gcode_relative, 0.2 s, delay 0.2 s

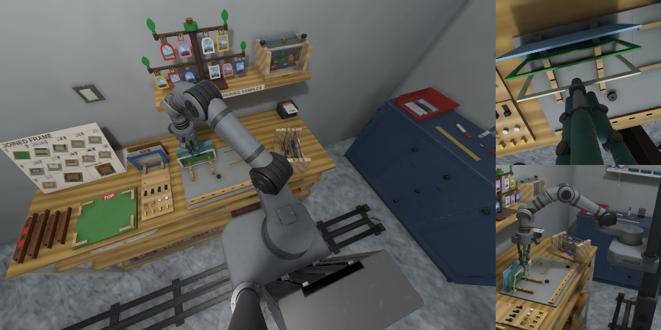R 607 232 153, 0 0 -100, 50 -86 0, 21. Camera 6 145 863, 51 -18 -84, -34 -94 0

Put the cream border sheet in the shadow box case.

G91 G1 X-0.3 Y0.2 Z-10.3 A0.2 B0.0 C0.1 S20.9
